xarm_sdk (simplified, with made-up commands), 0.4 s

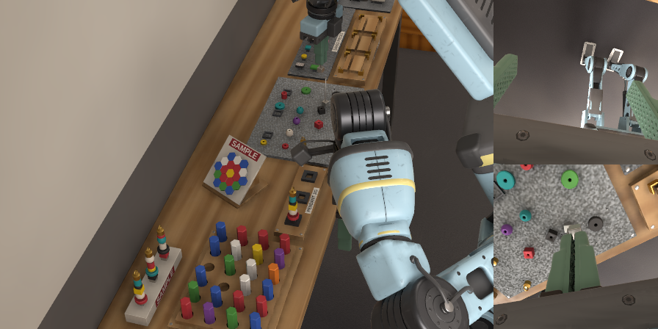R 565 -351 945, 0 1 -100, -32 -95 -1, 2. L 355 293 1093, 0 0 -100, 0 -100 0, 110. Base. Camera 187 1230 2040, 26 -71 -66, -95 -30 -5
right.set_servo_cartesian([564.5, -351.0, 944.6, -179.6, 0.0, -18.5])
right.set_gripper_position(14)
left.set_servo_cartesian([355.3, 293.2, 1093.0, 179.9, 0.0, 0.1])
left.set_gripper_position(850)
base.move(0.0, 0.0, 0.0)

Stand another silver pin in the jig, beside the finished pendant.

right.set_servo_cartesian([552.5, -256.7, 955.5, -179.8, 0.1, -13.2])
right.set_gripper_position(0)
left.set_servo_cartesian([355.4, 293.4, 1092.9, 179.9, 0.0, 0.1])
base.move(-0.2, 0.1, 0.0)
